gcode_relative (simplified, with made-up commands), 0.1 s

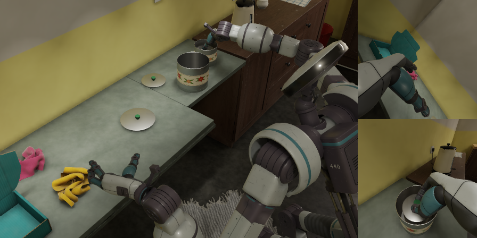R 1075 -340 107, 44 24 -87, 52 -85 3, 5, tips 26 41 153, 23 77 155, 9 56 78. L 412 648 313, 88 -43 -20, -43 -90 6, 119, tips 21 13 152, 30 -130 154, 6 -130 154. Base. Camera -382 1009 1205, 60 -47 -64, -62 -79 0

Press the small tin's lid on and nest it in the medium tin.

T1 G91 G1 X0.8 Y-0.9 Z-0.6 A0.0 B0.0 C0.0 S0.0
T1 M100 (thumb) -1.6 0.1 0.0
